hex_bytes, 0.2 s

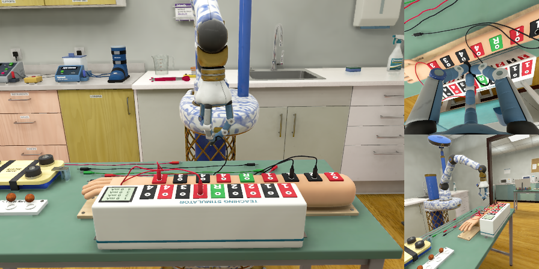R 28 284 770, 2 100 -3, 62 -3 -78, 7, tips 0 -15 146, 9 1 143, -10 2 143. Base. Camera 1297, -1 34 94, 100 2 0

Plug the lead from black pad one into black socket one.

8589EF7A662E7BA9AEFFF800800800800800800800800800800800800
